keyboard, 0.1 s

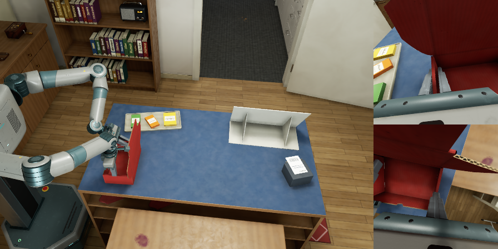R -371 1339 942, -4 100 -1, -2 -1 -100, 0. L -298 1391 1169, 80 60 -6, -7 0 -100, 15. Base. Camera 1429, 0 72 70, 100 -1 0

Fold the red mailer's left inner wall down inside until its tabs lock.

L> a1 f2 x3
